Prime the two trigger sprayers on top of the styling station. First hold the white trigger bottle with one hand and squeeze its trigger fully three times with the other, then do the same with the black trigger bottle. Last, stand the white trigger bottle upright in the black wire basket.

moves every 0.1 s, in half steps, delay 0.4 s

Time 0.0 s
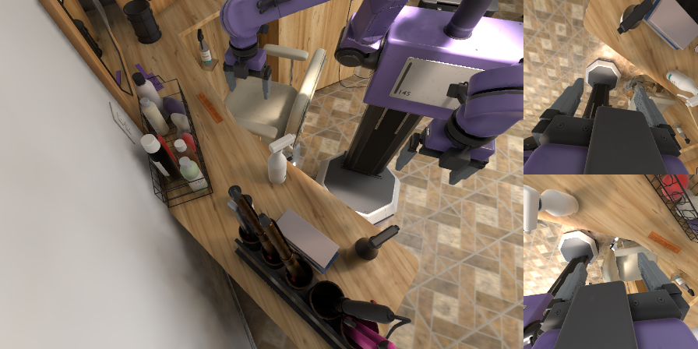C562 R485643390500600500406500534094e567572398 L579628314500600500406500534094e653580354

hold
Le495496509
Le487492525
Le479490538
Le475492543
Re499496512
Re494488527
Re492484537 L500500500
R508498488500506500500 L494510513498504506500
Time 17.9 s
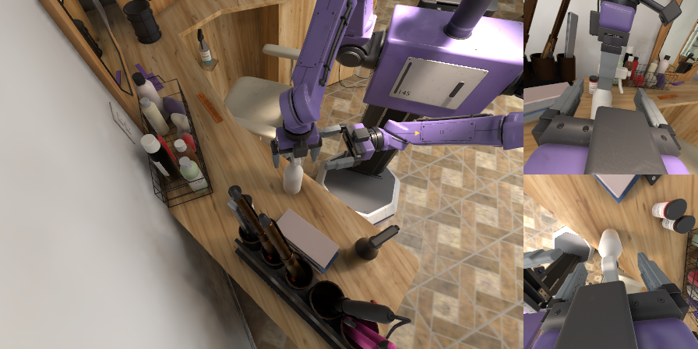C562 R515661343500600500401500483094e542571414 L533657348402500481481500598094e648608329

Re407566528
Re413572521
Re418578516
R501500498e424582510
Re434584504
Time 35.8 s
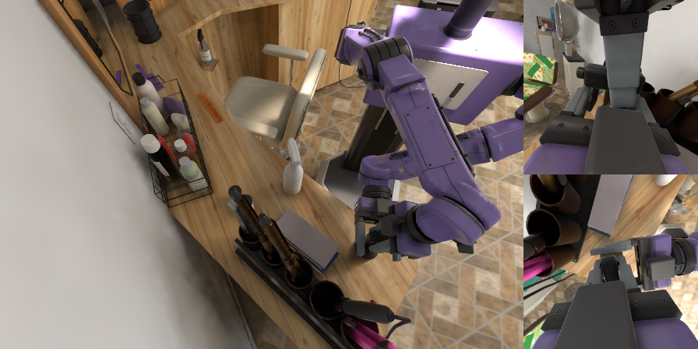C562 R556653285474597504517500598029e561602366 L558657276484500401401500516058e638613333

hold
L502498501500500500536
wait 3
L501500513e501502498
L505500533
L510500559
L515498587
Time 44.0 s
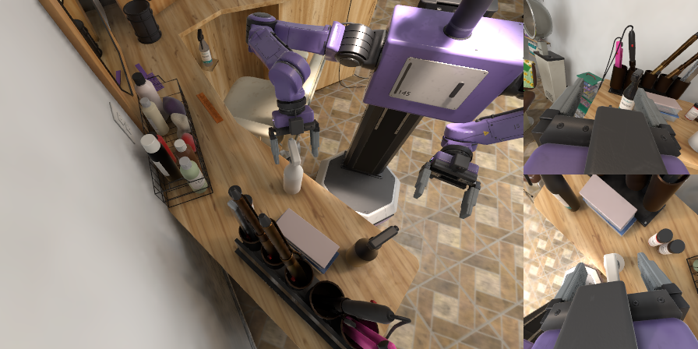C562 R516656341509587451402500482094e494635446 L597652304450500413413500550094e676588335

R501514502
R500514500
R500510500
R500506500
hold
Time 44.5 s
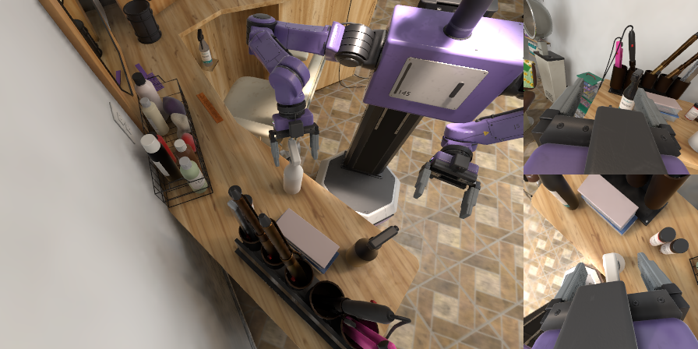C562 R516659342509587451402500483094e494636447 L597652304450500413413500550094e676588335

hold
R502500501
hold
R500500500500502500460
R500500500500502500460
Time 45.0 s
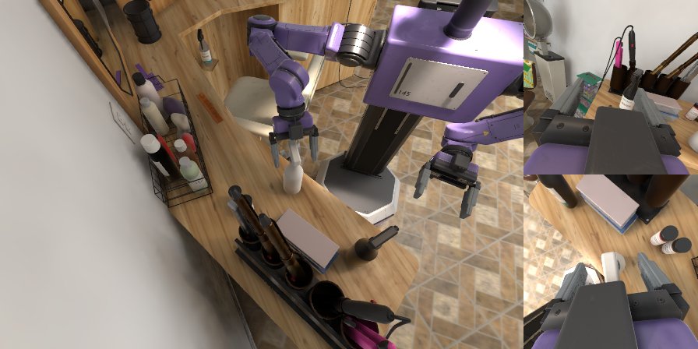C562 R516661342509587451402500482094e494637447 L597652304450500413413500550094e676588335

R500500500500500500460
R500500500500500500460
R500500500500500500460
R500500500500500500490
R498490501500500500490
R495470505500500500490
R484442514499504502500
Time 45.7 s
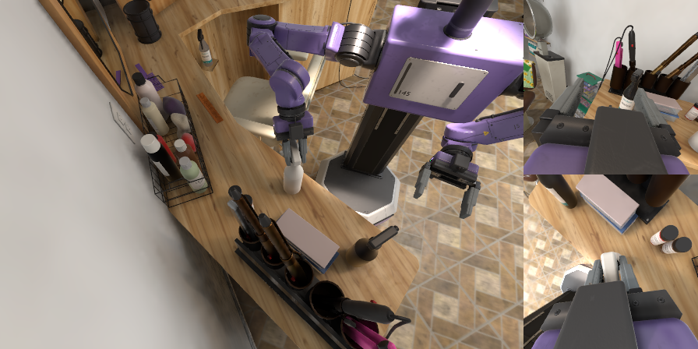C562 R516661342509587451401500483029e494637447 L597652304450500413413500550094e676588335

R468420526499512502500
R446414543499526502500
R425426558500542500500
R409442572498554499500
R397456579498564499500e510540530
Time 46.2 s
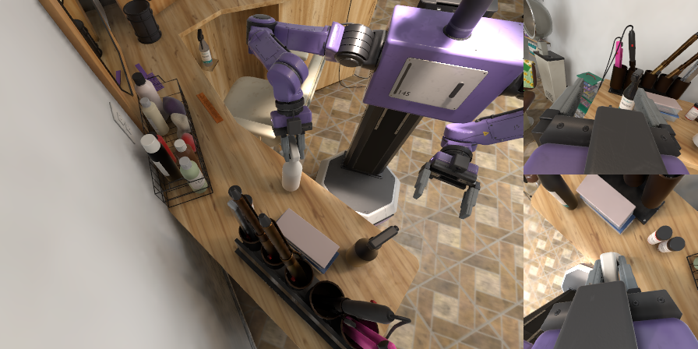C562 R513654344507587451401500485029e494636448 L597652304450500413413500550094e676588335

R393464584500568500500
R392468588500570500500
R391468590500570500500
R391468590500570500500
R393468590500570500500
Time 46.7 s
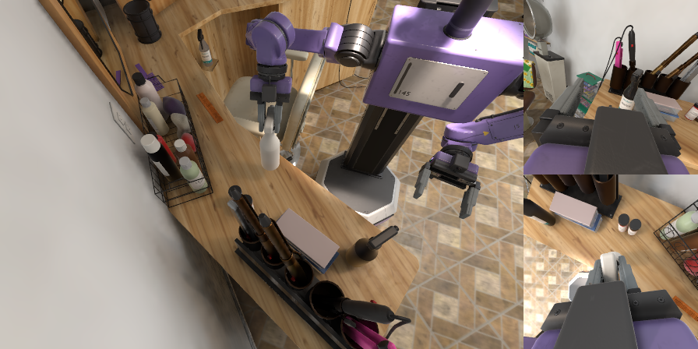C562 R494641359488587452403500525029e496643453 L597652304450500413413500550094e676587335

R393468590499570502500
R393468590499570502500
R394470588499570502500
R394470582499566502500
R392474567499556502500
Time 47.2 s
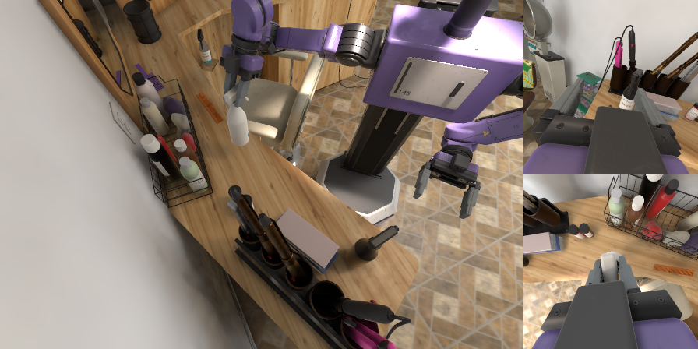C562 R470634378466587464429500570029e497646457 L597652304450500413413500550094e675587335

R389478546500544500500
R390486523500530500500
R393490503499520502500
R399494490
R402494480
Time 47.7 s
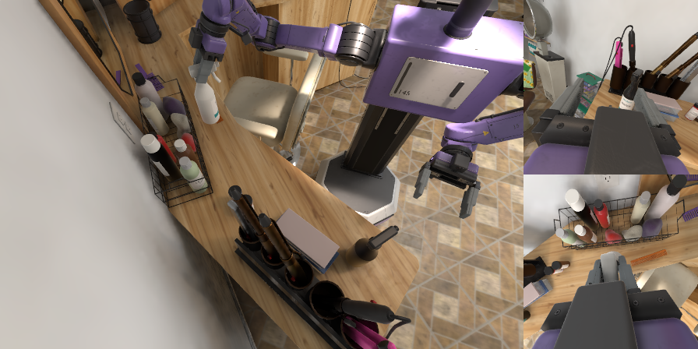C562 R446629395453587483467500594029e497642456 L597652304450500413413500550094e675587335

R405494477
R405496475501500502500
R405496475
R411496477
R424496481
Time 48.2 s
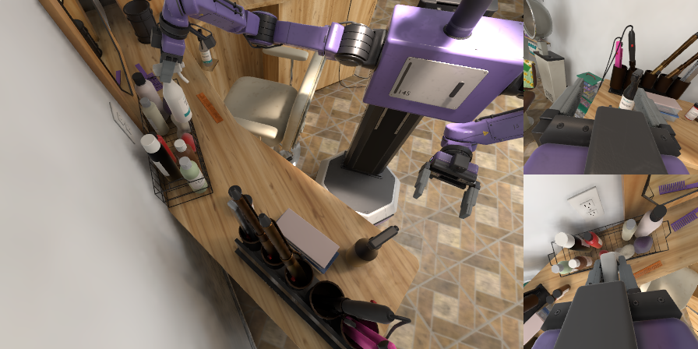C562 R423628393452587487475501597029e494633448 L597652304450500413413500550094e675587335

R448494487
R473494494
hold
hold
hold
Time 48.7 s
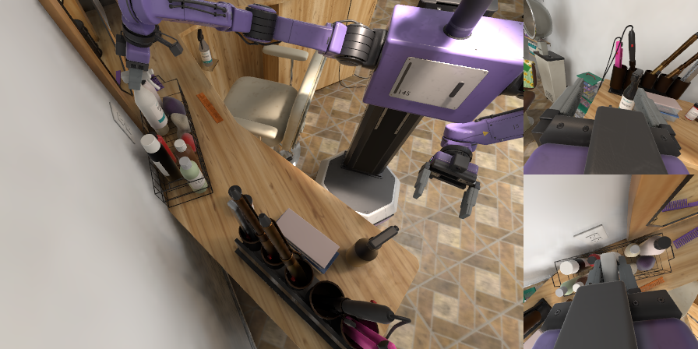C562 R405628388452587488475500597029e494620434 L597652304450500413413500550094e675587335

hold
hold
hold
R502496499
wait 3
R502518499
R502540499
R502562501
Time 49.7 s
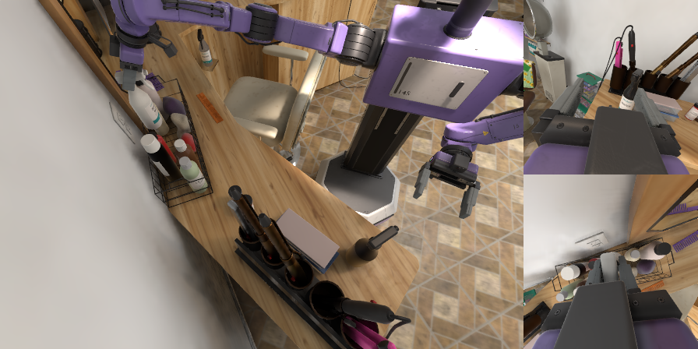C562 R403628388452587488475500597029e494619433 L597652304450500413413500550094e675587335

R499572502
R501578502
R502580501
R504580499
R502576501
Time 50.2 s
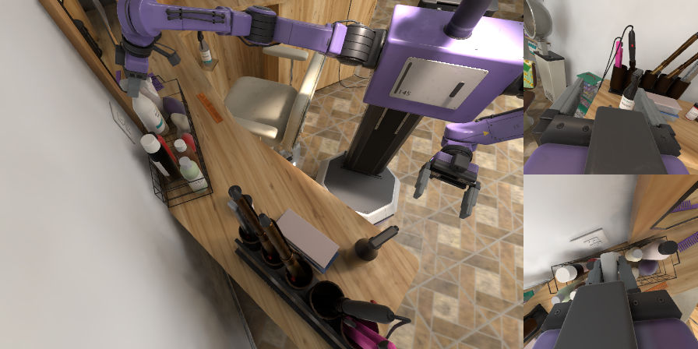C562 R403637387451586488475500597029e493625437 L597652304450500413413500550094e675587335

R502562501
R502548501
R504532501
R504522501
hold
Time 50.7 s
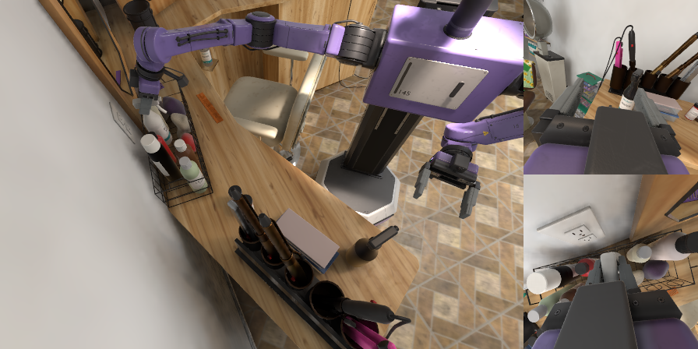C562 R403655387451587488475500597029e493633444 L597652304450500413413500550094e675587335

R502502501
hold
hold
R500502500500500500536
hold
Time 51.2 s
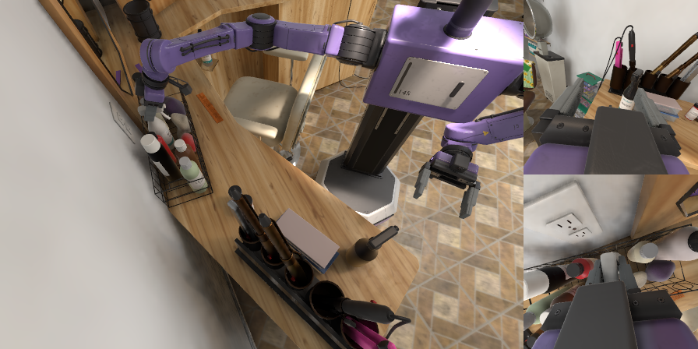C562 R403660387451586488475500597029e493634445 L597652304450500413413500550094e675587335

hold
hold
R502496501
R510482503
R518462503
R527442506
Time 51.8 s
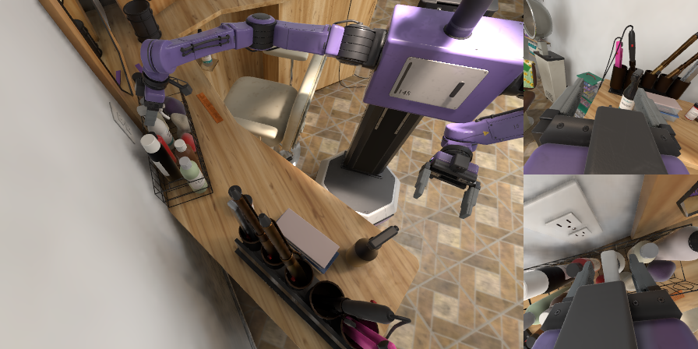C562 R403660387451586488475500597065e493635445 L597652304450500413413500550094e675587335

R535428508
R542416512
R544406513
R546402513
R545404511
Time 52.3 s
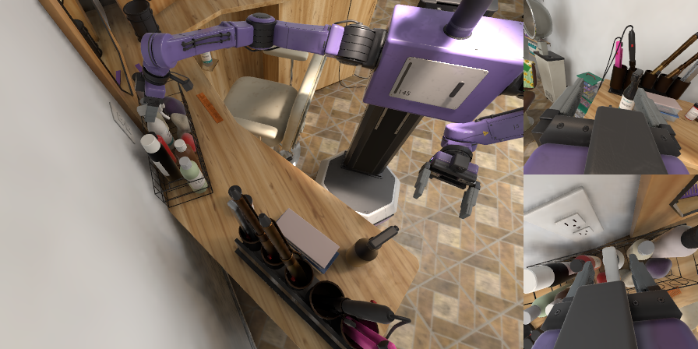C562 R407654388451586487475500597065e494635447 L597652304450500413413500550094e675587335

R539420509
R529440506
R515466504
hold
hold
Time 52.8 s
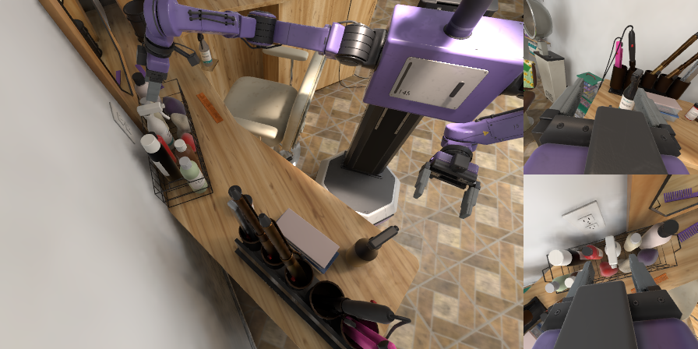C562 R416633391451586487475500597065e494632446 L597652304450500413413500550094e675587335

hold
hold
hold
hold
hold
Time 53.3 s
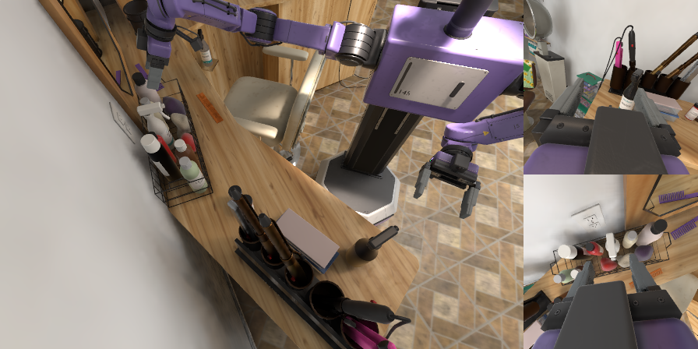C562 R419627392451586487475500597065e494630446 L597652304450500413413500550094e675587335

hold
hold
hold
hold
hold
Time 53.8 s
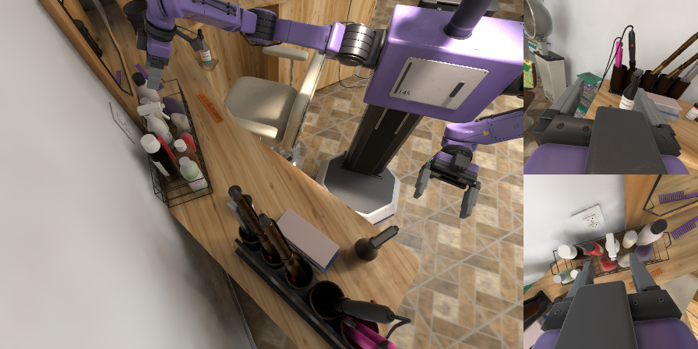C562 R419627392451586488475500597065e494630446 L597652304450500413413500550094e675587335

hold
hold
hold
hold
hold
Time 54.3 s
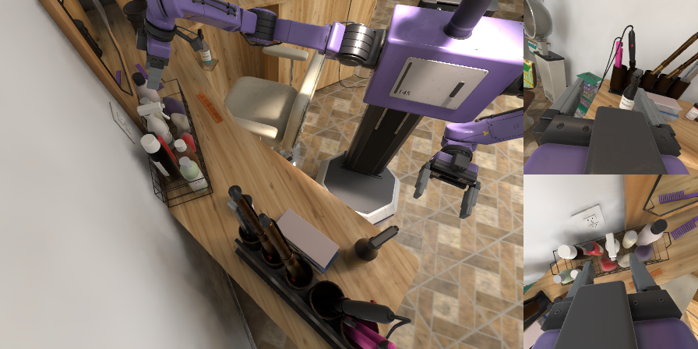C562 R419627392451586488475500597065e494630446 L597652304450500413413500550094e675587335

done
